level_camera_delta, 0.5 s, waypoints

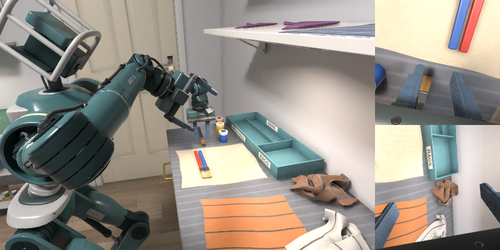R 22 227 644, 71 64 30, 60 -77 24, 110. L 29 437 911, 1 100 0, -99 1 -12, 36. Base. Camera 498, -3 39 92, 100 7 0

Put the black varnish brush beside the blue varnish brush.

R500500500 L500510610500503501500 B500500500
